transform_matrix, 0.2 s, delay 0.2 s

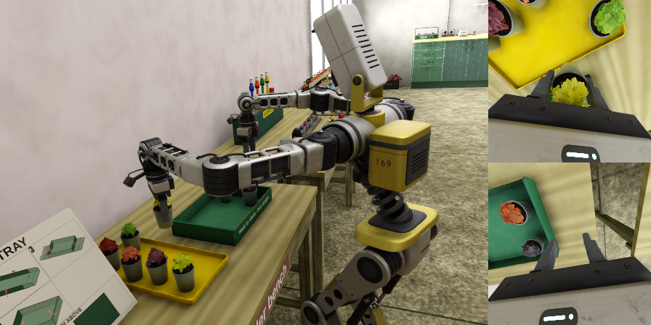R 520 62 962, 0 0 -100, 40 -91 0, 50. L 409 537 929, 0 1 -100, 95 -31 -1, 58. Base. Camera -554 1007 1454, 72 -61 -35, -67 -74 -9
right matrix: 0.914 0.405 0.000 0.520 0.405 -0.914 -0.002 0.062 -0.001 0.002 -1.000 0.962; gripper: 0.050
left matrix: 0.309 0.951 -0.003 0.409 0.951 -0.309 0.009 0.537 0.008 -0.006 -1.000 0.929; gripper: 0.058
base: 0.000 0.000 0.000

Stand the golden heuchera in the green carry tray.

right matrix: 0.915 0.405 0.001 0.520 0.405 -0.915 -0.002 0.061 0.000 0.002 -1.000 0.962
left matrix: 0.309 0.951 -0.003 0.439 0.951 -0.309 0.005 0.443 0.004 -0.005 -1.000 0.930; gripper: 0.055
